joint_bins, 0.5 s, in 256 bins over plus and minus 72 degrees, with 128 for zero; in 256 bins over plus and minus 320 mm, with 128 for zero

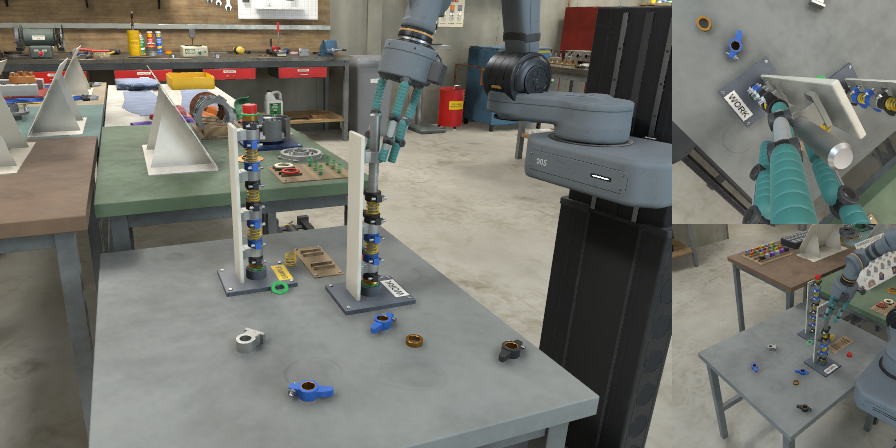R joints 65 -61 -1 133 -7 36 -106, 438 -159 296, 29 0 -96, 96 2 29, 38. Torso joints 764. Base. Camera 1031 710 529, -47 -82 -34, -87 49 1

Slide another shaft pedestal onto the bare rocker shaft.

146 106 148 138 143 87 138 64 128 128 128 128
